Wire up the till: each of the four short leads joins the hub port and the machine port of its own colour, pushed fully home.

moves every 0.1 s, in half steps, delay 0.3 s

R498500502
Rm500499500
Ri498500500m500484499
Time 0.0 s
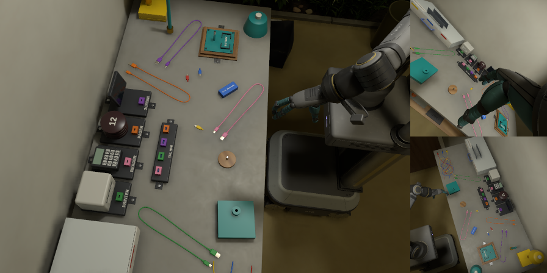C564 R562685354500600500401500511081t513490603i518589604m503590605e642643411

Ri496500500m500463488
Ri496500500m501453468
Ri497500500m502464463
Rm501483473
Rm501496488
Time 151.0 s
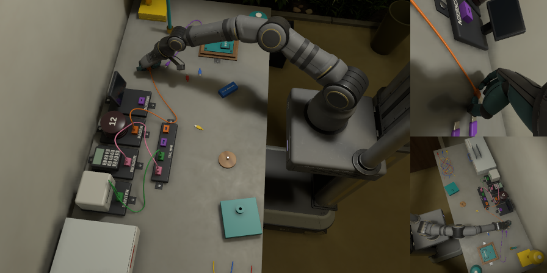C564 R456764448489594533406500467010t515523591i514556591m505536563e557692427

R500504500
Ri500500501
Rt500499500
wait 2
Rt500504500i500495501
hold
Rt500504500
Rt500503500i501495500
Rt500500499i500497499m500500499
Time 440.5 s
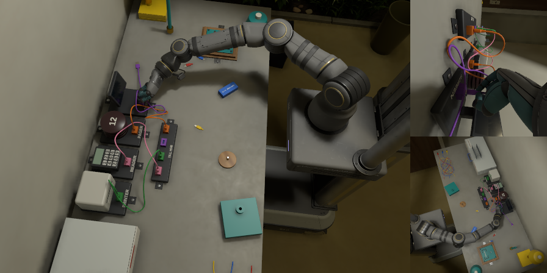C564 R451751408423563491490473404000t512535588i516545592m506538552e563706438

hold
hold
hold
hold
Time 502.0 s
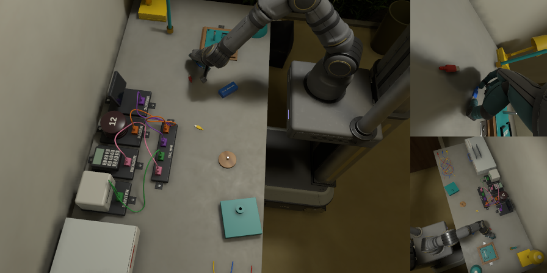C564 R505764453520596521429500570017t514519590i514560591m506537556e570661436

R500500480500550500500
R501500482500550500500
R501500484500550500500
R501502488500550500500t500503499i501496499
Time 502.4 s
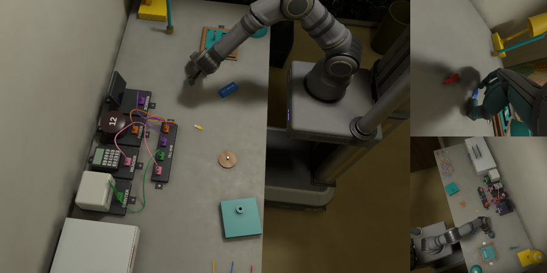C564 R505764449526596515451500587017t514519590i514560591m506537556e566665434

R501502490500548500500
R502504494500540500500m500500499
R502506498500532500500i501495499
R500506500
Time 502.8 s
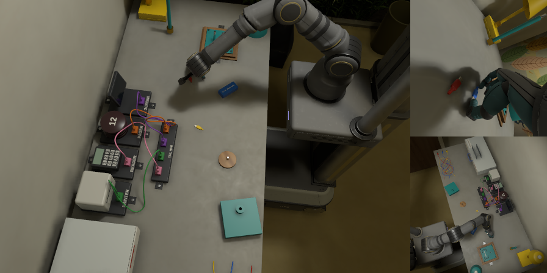C564 R505764446528596507476500597017t514519591i514559591m506537556e562670433

R500504500t500502500
hold
Ri500498500
Rt501502500
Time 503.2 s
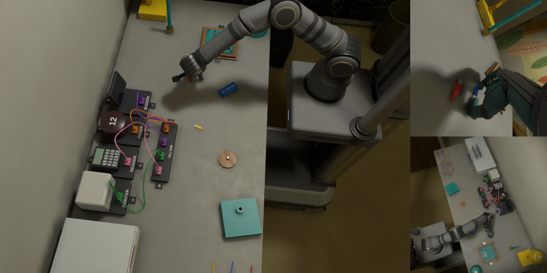C564 R506764445529596503492499600013t514521590i515556590m506537555e559673433

Rt501503499i500497499m500501499
Ri500496499m500501498
Rt501504499i501495499
hold
hold
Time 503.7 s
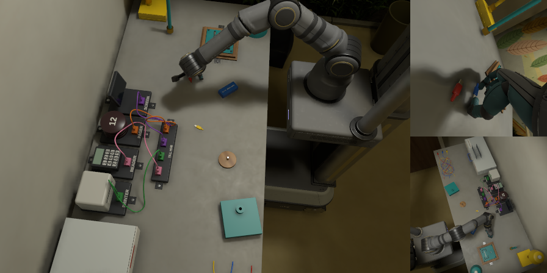C564 R506764445529596502493500600012t514522590i515556590m506537555e559674433

R500500502t500502499i500497499
R500498500t500500499i499500500
Rt500499500i500501500
R500496500t500498500i500502500
R500480500t500497500i500502500
R502456502t499496500i499503500
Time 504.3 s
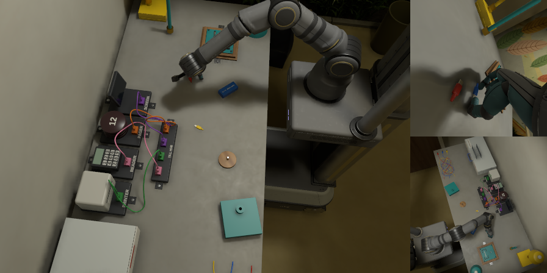C564 R506764445529596502493500600012t514522590i514556591m506538553e559674433

R508424501t499495500i499505500m500499504
R518398501i499505500m500499506
R534382497m500499506
R550376496t501499500m500500505
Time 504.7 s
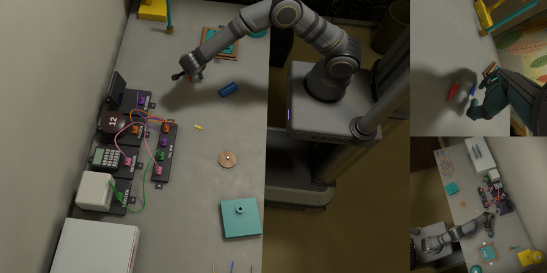C564 R506761445529596503493499600017t513519590i514559591m506538553e560672433

R570382492
R580394494
R566426493m499500501
hold
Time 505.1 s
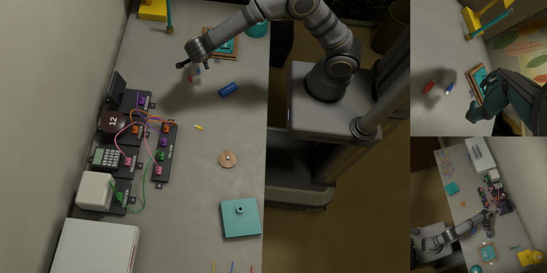C564 R511743445529596503493500600022t513515590i514563591m506536561e568662432

hold
hold
hold
hold
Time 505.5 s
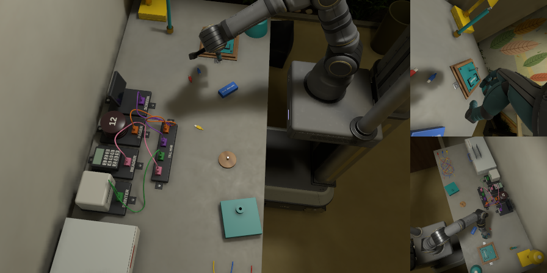C564 R520732443529596503493499600022t514515590i514563591m505536562e580652431

R500500502
hold
hold
hold
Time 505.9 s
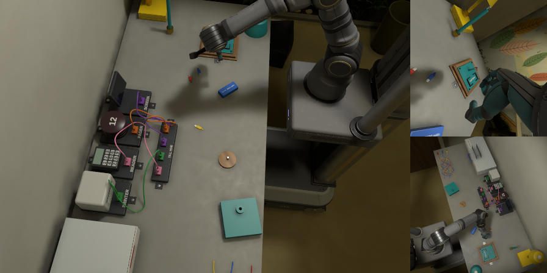C564 R520732443529596503493500600022t514515590i514563591m505536562e581652430

hold
hold
hold
hold
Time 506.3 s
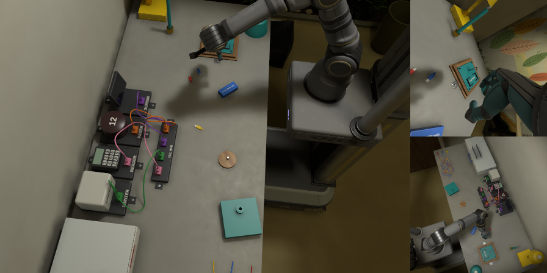C564 R520732443529596503493500600022t514515590i514563591m505536562e581652430

done
